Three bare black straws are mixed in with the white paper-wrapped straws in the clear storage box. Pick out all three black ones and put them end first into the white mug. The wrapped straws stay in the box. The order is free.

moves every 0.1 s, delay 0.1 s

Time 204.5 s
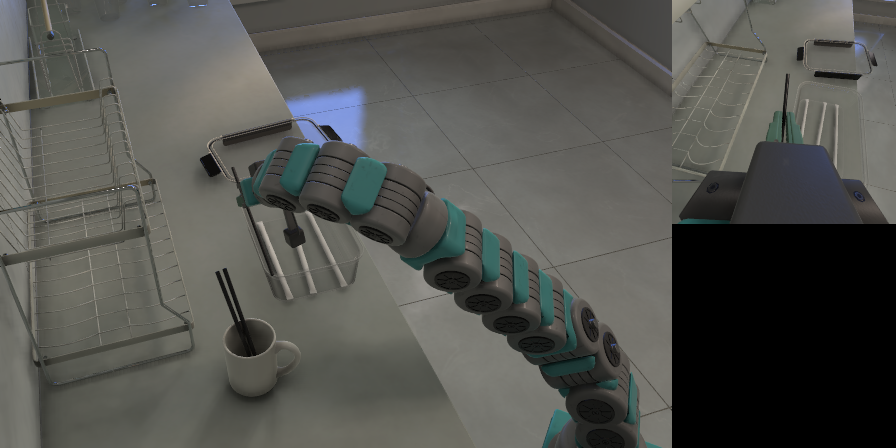C540 R459685487461565565588506547005e539668437

R494485456514497506500
R495487454514497506500
R496486453515496507500
R498489454515496507500
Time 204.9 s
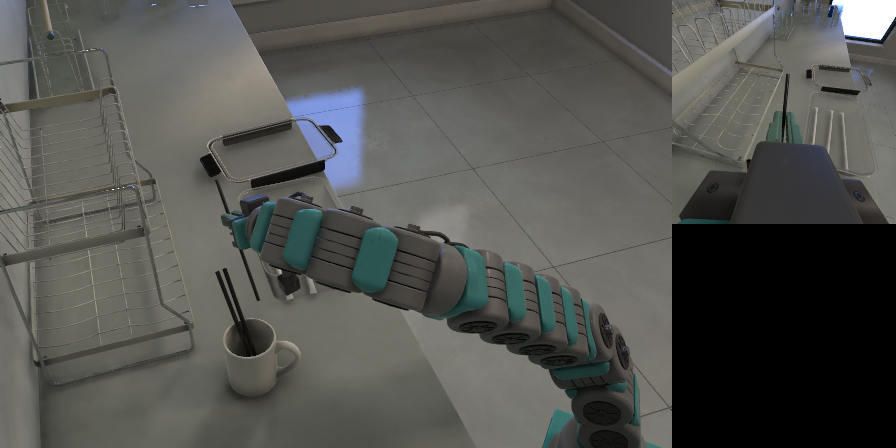C540 R456678466453546575586504552005e544671419

R500491456514496507500
R500492463511496506500
R501495473509497505500
R501497483506498503500
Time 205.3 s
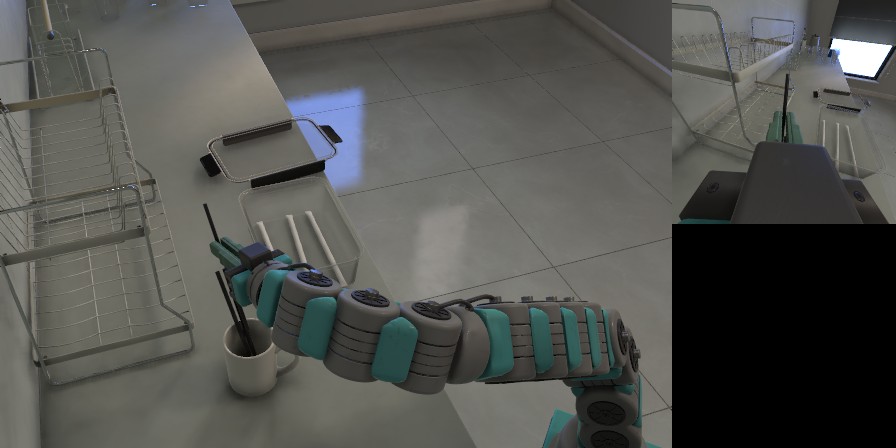C540 R455674447445525580582501557005e550677404

R501498490503499502500
R501498495
hold
hold
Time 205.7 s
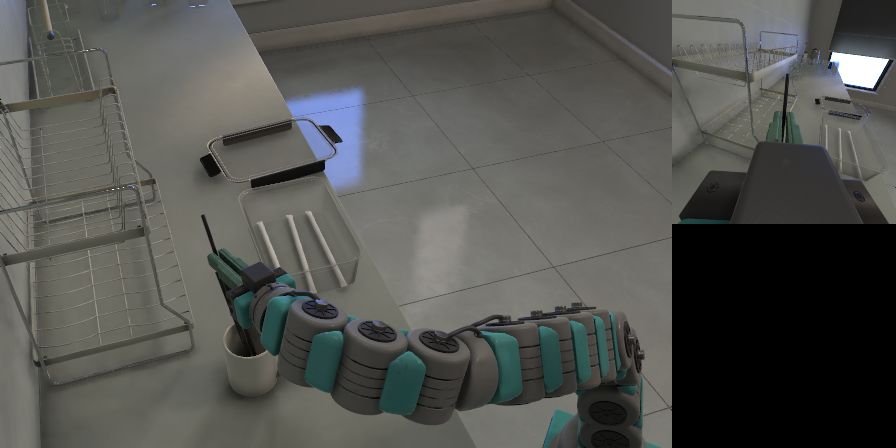C540 R456673441443518580581500558005e552679400

hold
R502508500
R502518499501500500500
R503525498
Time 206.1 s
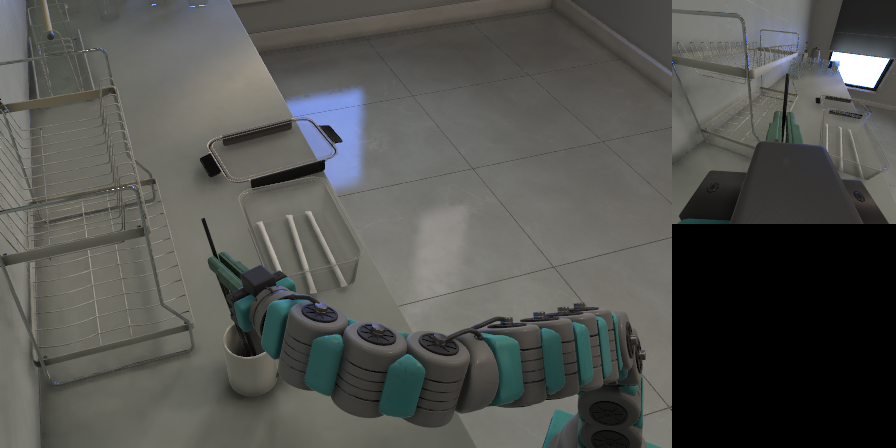C540 R455676441442518580581500559005e553679399

R504531499500500500500
R503532498
R503533499
R502527497
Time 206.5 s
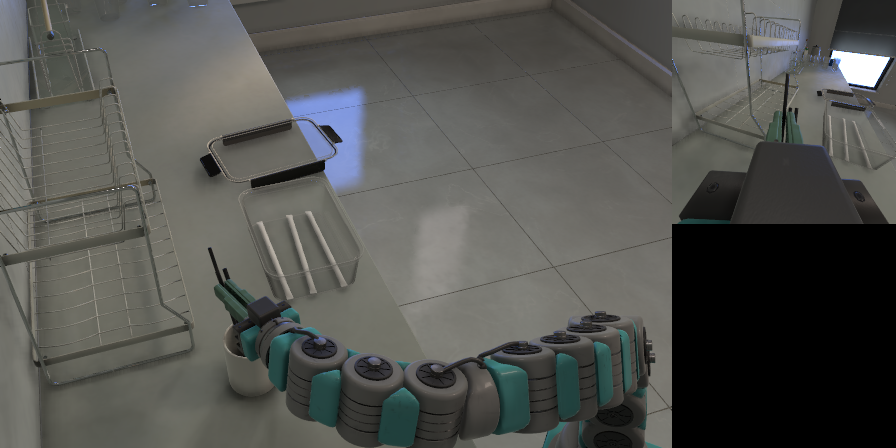C540 R456690440442517580581500559005e557684394

R503520499
R503512499
R502507499
R501503500
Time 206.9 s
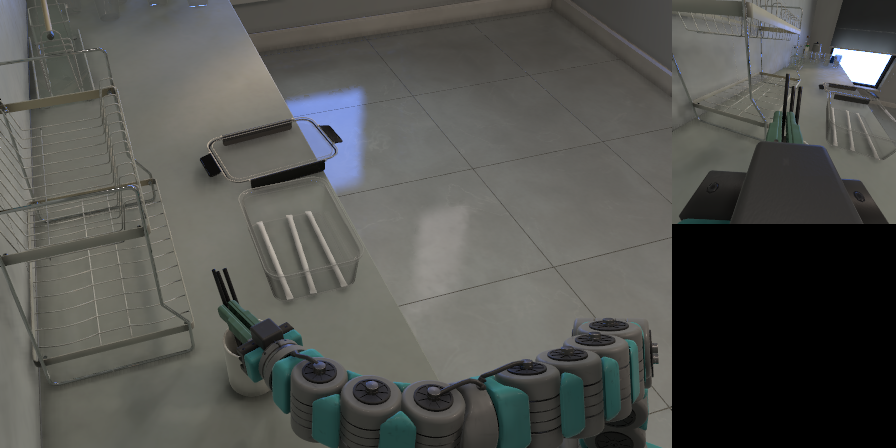C540 R457698440442517580581500559005e558689391

hold
hold
R502499501500500500506
hold
hold
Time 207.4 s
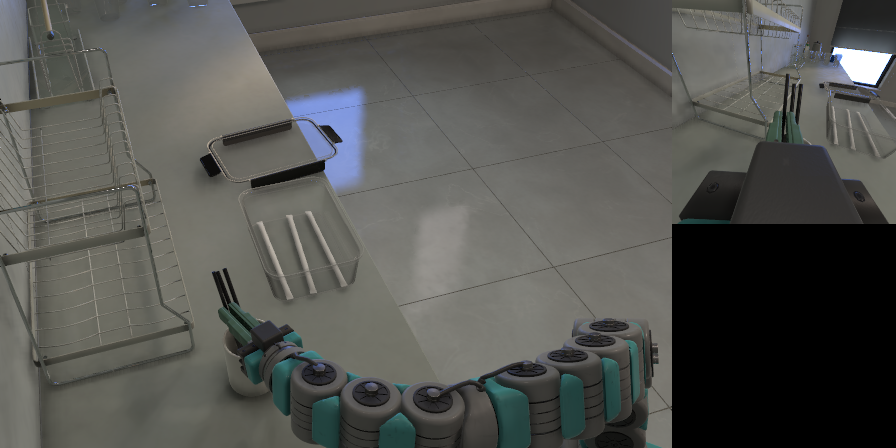C540 R457699440442517580581500559005e558689390

hold
hold
hold
R503492497500500500540
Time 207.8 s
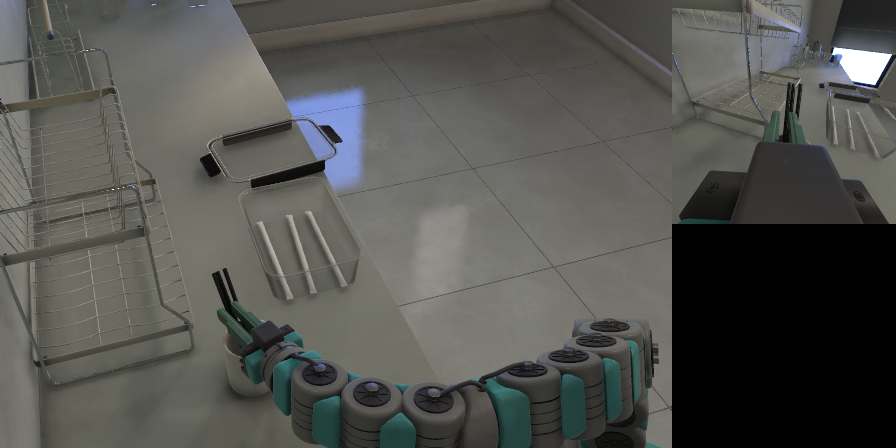C540 R457699440442517580581499559011e558689390

R506485493500500500540
R511480487500500501540
R515477480500500501540
R518477476500500500540
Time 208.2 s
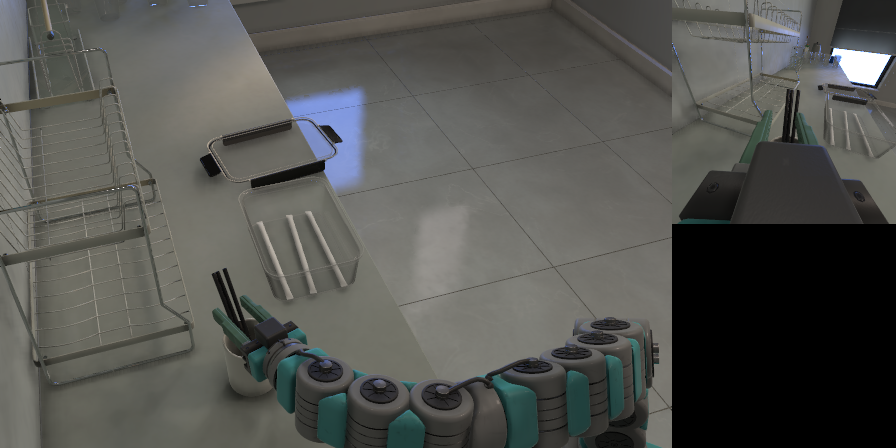C540 R459694437442517580581500559038e560687390

R518480477500500500533
R515484481
R511487485
R508492491
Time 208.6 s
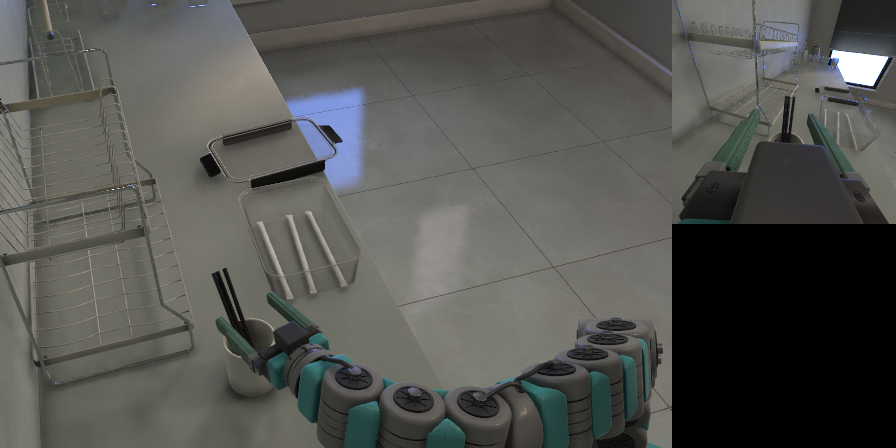C540 R466685426442517580581500559074e565684386

R505495496
hold
hold
hold
